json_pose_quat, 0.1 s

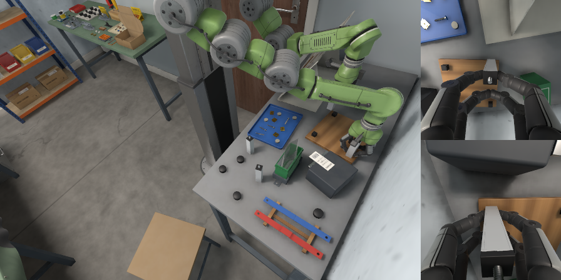R 593 40 41, -2 1 -100, -99 10 2, 14, tips 19 -13 144, 18 17 145, -18 4 141, -18 -4 141. L 453 186 136, -1 1 -100, 12 99 1, 14, tips 18 14 145, 18 -16 145, -18 -4 140, -18 4 140. Base. Camera 601 -597 817, -51 36 -78, 74 65 -18
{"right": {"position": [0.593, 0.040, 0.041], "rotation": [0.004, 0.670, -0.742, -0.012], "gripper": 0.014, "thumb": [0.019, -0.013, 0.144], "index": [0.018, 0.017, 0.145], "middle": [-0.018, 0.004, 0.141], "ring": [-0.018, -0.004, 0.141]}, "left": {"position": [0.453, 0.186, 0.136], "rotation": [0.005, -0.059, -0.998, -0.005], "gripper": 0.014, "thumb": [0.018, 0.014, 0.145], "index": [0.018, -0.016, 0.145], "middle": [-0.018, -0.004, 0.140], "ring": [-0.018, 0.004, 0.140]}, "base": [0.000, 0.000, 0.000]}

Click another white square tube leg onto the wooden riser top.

{"right": {"position": [0.590, 0.040, 0.042], "rotation": [0.004, 0.670, -0.742, -0.011], "gripper": 0.000, "thumb": [0.019, 0.025, 0.117], "index": [0.018, -0.037, 0.100], "middle": [-0.018, -0.036, 0.104], "ring": [-0.018, 0.037, 0.104]}, "left": {"gripper": 0.000, "thumb": [0.018, -0.025, 0.118], "index": [0.018, 0.037, 0.098], "middle": [-0.018, 0.035, 0.105], "ring": [-0.018, -0.035, 0.105]}}
